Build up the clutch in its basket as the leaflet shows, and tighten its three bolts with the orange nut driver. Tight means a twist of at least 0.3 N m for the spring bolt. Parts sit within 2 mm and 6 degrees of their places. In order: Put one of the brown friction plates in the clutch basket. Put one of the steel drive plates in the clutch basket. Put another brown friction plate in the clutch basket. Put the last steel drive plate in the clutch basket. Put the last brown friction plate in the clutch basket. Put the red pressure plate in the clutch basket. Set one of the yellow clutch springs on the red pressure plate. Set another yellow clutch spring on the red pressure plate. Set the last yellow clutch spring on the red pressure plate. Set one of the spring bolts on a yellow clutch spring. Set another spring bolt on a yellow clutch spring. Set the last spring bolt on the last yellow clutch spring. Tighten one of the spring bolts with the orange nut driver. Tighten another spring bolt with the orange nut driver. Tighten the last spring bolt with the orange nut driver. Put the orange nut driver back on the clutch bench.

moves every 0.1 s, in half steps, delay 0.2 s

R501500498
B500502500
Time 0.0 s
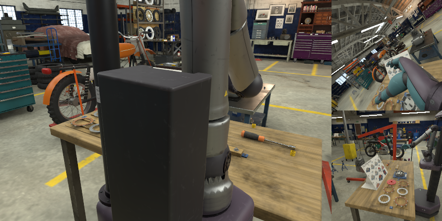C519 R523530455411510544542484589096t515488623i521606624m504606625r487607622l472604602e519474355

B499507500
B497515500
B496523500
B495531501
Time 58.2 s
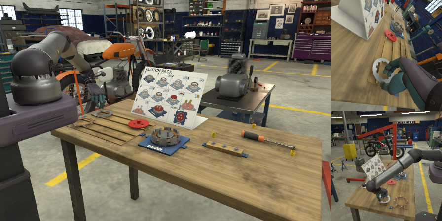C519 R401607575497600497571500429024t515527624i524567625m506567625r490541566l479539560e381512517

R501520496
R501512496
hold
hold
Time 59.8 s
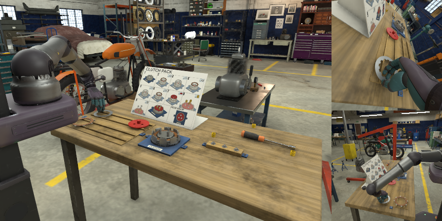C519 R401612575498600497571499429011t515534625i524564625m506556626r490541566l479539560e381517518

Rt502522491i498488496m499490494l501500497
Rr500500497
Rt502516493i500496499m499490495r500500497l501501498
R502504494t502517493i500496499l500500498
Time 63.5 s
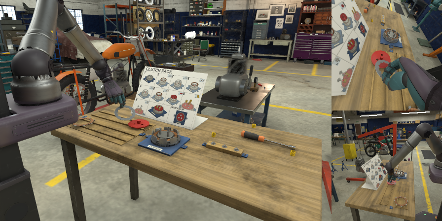C519 R443593541513595527558515420000t518544622i523554623m506558626r489543556l478542551e386473502

R626488406464520494500e564522523
R623492407457520496500e568536531
R623494409455520497500
R623496409455520497500
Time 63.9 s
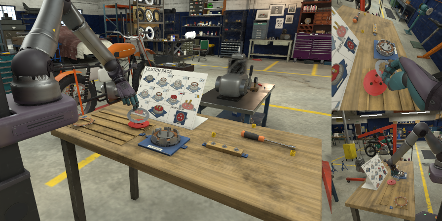C519 R463591525520597515550503413000t518544622i523554623m506558626r489543556l478542551e394472501

R623502409456520500500
R618516412463520499500
R608530417470516497500
R586540434480512496500
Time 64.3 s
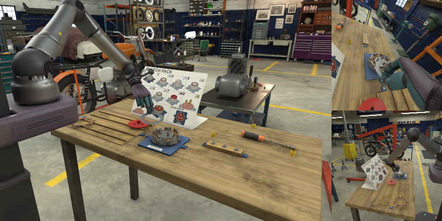C519 R483591510521597489540481410000t518544622i523554623m506558626r489543556l478542551e405480507

R563538450488508497500
R536526469
R518514482
hold
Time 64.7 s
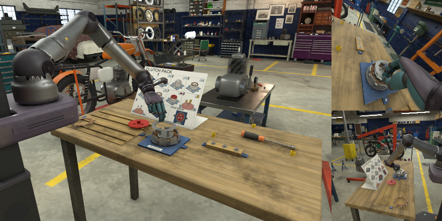C519 R496596499520595477534471410000t518544622i523554623m506558626r489543556l478542551e416492511

hold
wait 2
R501502498
R499506498
R499510498
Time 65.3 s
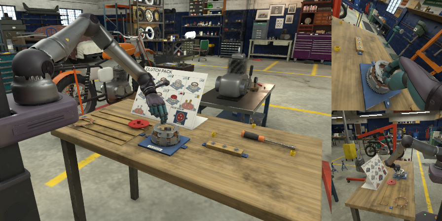C519 R498598498521595476533470410000t518544622i523554623m506558626r489543556l478542551e418494511

R499510498498500499500
R499512498498498499500e508510502
R499512498e508510502
R499512498
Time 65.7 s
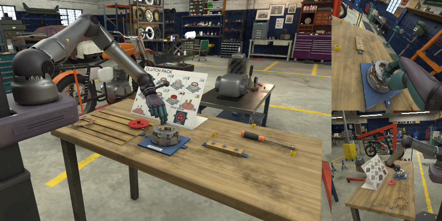C519 R497599498521595476533470410000t518544622i523554623m506558626r489543556l478542551e418495511

R499512498
R499512498502498501500
R501512498
R501512496504500501500
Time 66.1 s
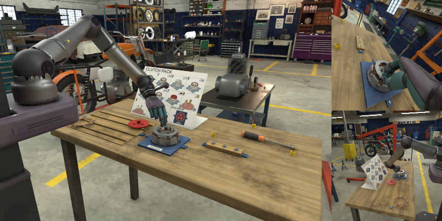C519 R497601498521595475534469411000t518544622i523554623m506558626r489543556l478542551e419496512

R501512496504500501500
R501512496506500502500
R499512496
R499512496504500501500
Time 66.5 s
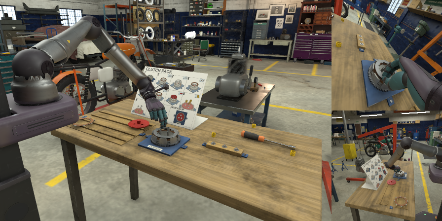C519 R497603498521595477534471411000t518544622i523554623m506558626r489543556l478542551e420497512

R499510496504500501500
hold
hold
hold
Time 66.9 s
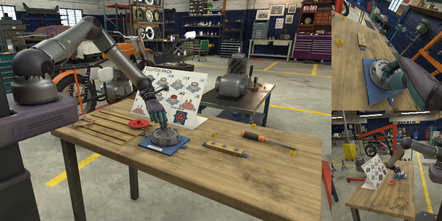C519 R497605498520596479535473410000t518544622i523554623m506558626r489543556l478542551e420497512

R501502496t500513494
Rt499507497i500501500m500492495r500500502l501499501
Rt498495501i500505502m500500498r500499503l501497503
Rt497487502i501508502m500505499r501498508l501498505
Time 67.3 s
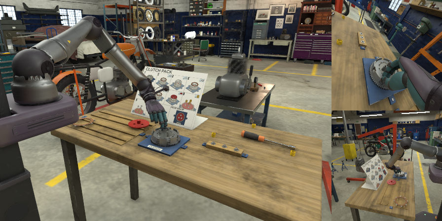C519 R497606498520596480535474410000t518544622i523554623m506558626r489543556l478542551e420497512

Rt497486503i501507502m500506500r500499505
Rt497485503l500500503
Rt497489501m500502500r500500502
Rt496492501l500500502
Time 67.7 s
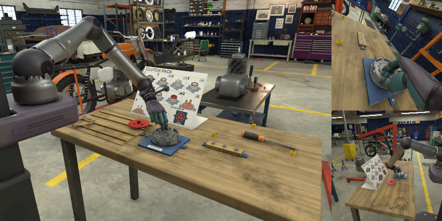C519 R498606498520596480535474410011t517536623i524562625m506562625r490541562l479540556e421497512

R499498498t498497500r500500502
R501494498t500503500r500500502l500500502
R501490498t501505499
R501480498l501500501
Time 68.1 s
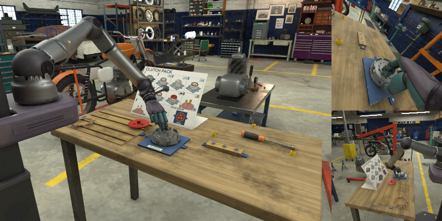C519 R497606498520596480535474410024t514525625i524563625m506564625r490541565l478540558e420497512

R501468498
R501452496t501502500
R501442498
R499446498
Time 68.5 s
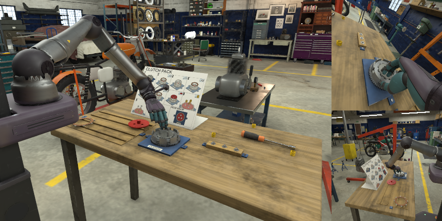C519 R497604498520596480535474410020t515529624i524563625m506564625r490541566l479540559e420496511

R499456498
R501472498
hold
hold
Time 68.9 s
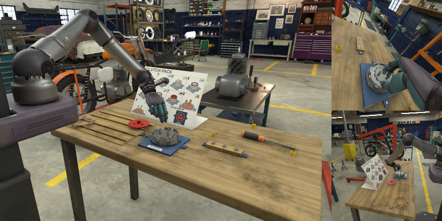C519 R497595498520596480535474410018t515530624i524563625m506564625r490541566l479540559e418489509

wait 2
Ri500501500
Rt500495501i500507502m500496498
Rt499483502i498520503m499485486
Rt499469501i494532501m499480468
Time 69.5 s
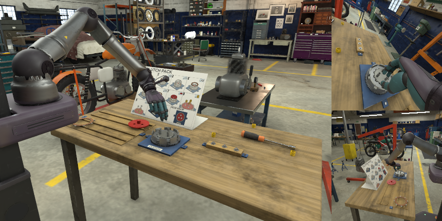C519 R497594498520596480535474410018t515530624i524563625m506564625r490541566l479540559e418488509

Rt500465498i495533497m500487460
Rt500474496i494521495m501497468
Rm501500483
Ri497505498m501499492
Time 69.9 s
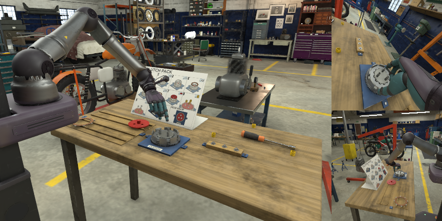C519 R497594498520596480535474410054t515501626i519596627m505544593r490541566l479540559e418488509

hold
Rt501499500
hold
hold
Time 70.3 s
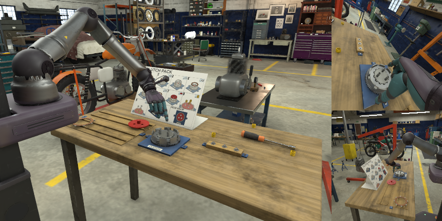C519 R497594498520596480535474410071t514488623i515604624m506544575r490541566l479540559e418488509

R483492501502498501500t500507502i500496501
R462486508504494501500t500517501i500488501
R425482520508486500500t500516500i500488501
R394482527515478500500t500511496i500491498
R366488536523470500500t500508491i500490489e399428468
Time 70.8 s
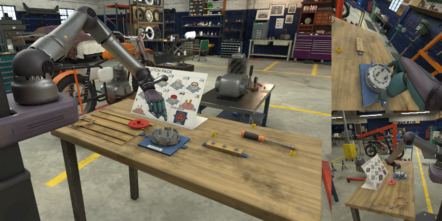C519 R495593499520596481536475410061t515495625i515598626m507543574r490541566l479540559e416487509

R351496539531468501500t500511484i500488482
R344504540535466502500t501510486i501490485
R342508541537464503500t501511491i502491492
R340510540539464503500t501510497i502490499
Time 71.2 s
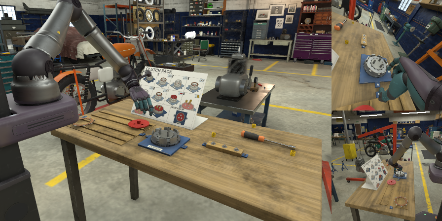C519 R477591505522597494548484414036t516511615i515581615m507543574r490541566l479540559e401477505

R340510540536464504500t500505499i500495500
R341514543527466508500i500495500e389482451
R343518545516466511500i500496500e396496457
R344522548499468512500t500501500e411510470
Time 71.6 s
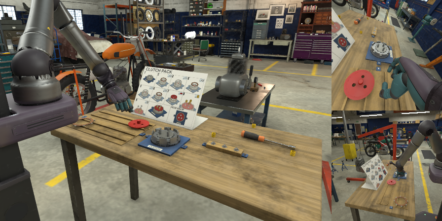C519 R451592514520596518564501424019t517523607i517570608m507543574r490541566l479540559e382469497

R344526550485468510500t500503500e430516482
R345530552476470510500t501504500
R343532552471470508500t500502500i500498499
R343532552469470507500t501502500i500500499
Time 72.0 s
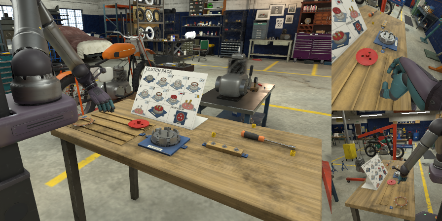C519 R426596522511596524577507436016t517524606i517566608m507543574r490541566l479540559e367469492

R343532552469470505500t500501500i500501500
R348532549473470507500
R357530545479472506500
R383526536486476506500
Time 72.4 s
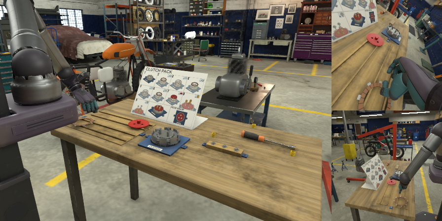C519 R401601531505599509586501449012t517527606i517566607m507543574r490541566l479540559e360475493

R413520526493482504500
R448512514
R476504505
hold
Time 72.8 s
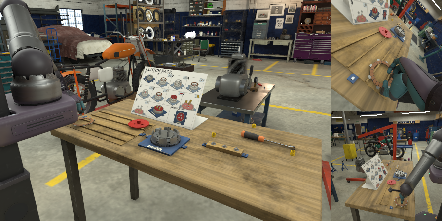C519 R381606538501600500592499462013t517527606i517567608m507543574r490541566l479540559e354482495

hold
hold
R501504498
R501512498501498502500
R501526496
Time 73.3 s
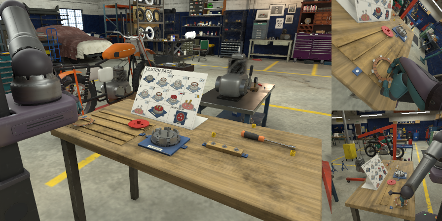C519 R378606539501600500593499464013t517527606i517567608m507543574r490541566l479540559e353483495

R501534496
R501538496
R499536496
R499530496
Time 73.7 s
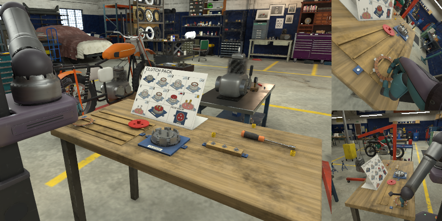C519 R378610539500600500593500464013t517527606i517567608m507543574r490541566l479540559e353485496

R501526496
R501518498
R501512498
R501506498
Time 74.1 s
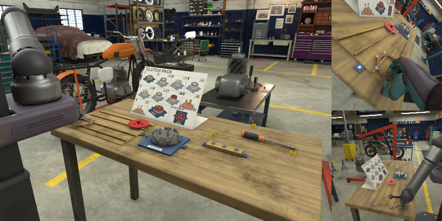C519 R378615538500600500593500464013t517527606i517567608m507543574r490541566l479540559e352489497

hold
R501500498
Rt500505500i500495500
hold
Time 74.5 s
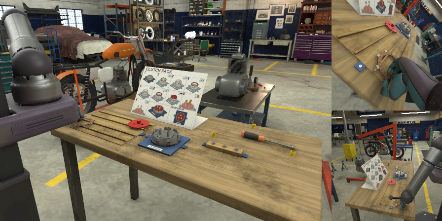C519 R378617538500600500593500464013t517527606i517567608m507543574r490541566l479540559e351491498

Ri501495500
Rt501500500i500499500
Rt500499499i500498499
Rt501502498i501495497m500500497r500500497l500500498
Rt500504498i501494497
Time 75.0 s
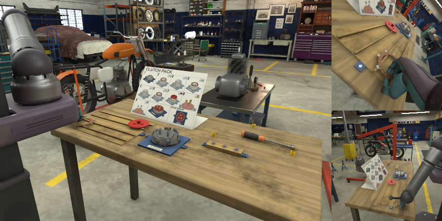C519 R378617538500600500593500464007t517531607i518563608m507543574r490541566l479540559e351491498

Rt500505498m500500497r500500497l501500497
Rt500506498i501494498m500500497r500500497
Rt500505499m500500497r500500497l501500498
Rt500503499i501496499m500500497r500500497l500500498
